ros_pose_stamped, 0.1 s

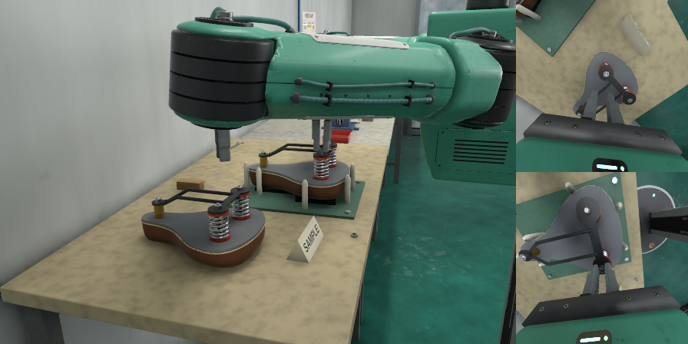R 368 -16 148, 0 1 -100, -100 0 0, 12. L 501 229 186, 0 0 -100, -63 78 0, 17. Base. Camera 118 969 414, 37 -88 -31, -93 -38 -3
right_pose: {position: {x: 0.3685, y: -0.0160, z: 0.1482}, orientation: {x: -0.706, y: 0.708, z: 0.002, w: 0.004}}
right_gripper: {position: 0.0120}
left_pose: {position: {x: 0.5011, y: 0.2289, z: 0.1865}, orientation: {x: -0.333, y: 0.943, z: -0.002, w: 0.001}}
left_gripper: {position: 0.0174}
base: {forward: 0.0000, left: 0.0000, turn_left: 0.000}

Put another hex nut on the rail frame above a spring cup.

right_pose: {position: {x: 0.3688, y: -0.0156, z: 0.1452}, orientation: {x: -0.706, y: 0.708, z: 0.002, w: 0.004}}
right_gripper: {position: 0.0000}
left_pose: {position: {x: 0.5011, y: 0.2290, z: 0.1864}, orientation: {x: -0.333, y: 0.943, z: -0.001, w: 0.001}}
base: {forward: 0.0001, left: 0.0000, turn_left: 0.000}
